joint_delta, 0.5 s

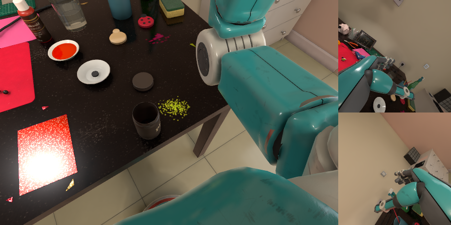R joints 70 15 5 130 -6 -95 95, 384 -233 432, 95 28 17, 27 -96 4, 60, tips 10 -7 81, 13 69 82, 2 55 81, -8 59 81, -18 64 70. L joints 31 39 0 145 32 -60 123, 365 119 309, 53 -84 15, -85 -53 5, 63, tips 10 8 81, 14 -69 82, 3 -70 83, -8 -70 80, -19 -69 68. Torso joints 273. Camera 111 -32 385, 43 -24 -87, -49 -87 0

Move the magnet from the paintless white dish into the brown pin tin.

R500500500500500500500488t500499498i497500498m502474469r502468463l504462472
